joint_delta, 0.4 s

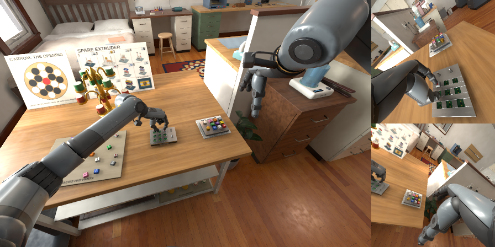R joints 58 70 -24 118 -110 97 -129, 491 -155 1142, 0 0 -100, 100 0 0, 96, tips 17 -13 122, 29 106 123, 6 107 125, -18 107 121. L joints 35 43 -34 88 71 -60 -24, 633 164 841, 0 -5 -100, -58 81 -4, 8, tips 17 -29 123, 25 -63 124, 6 -44 75, -13 -40 66. Torso joints 648. Camera 128 5 1405, 69 5 -72, 7 -100 0

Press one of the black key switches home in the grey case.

R499501501502501500501500 L507521499527506482524502t500500500i500496501m500500500r500500500
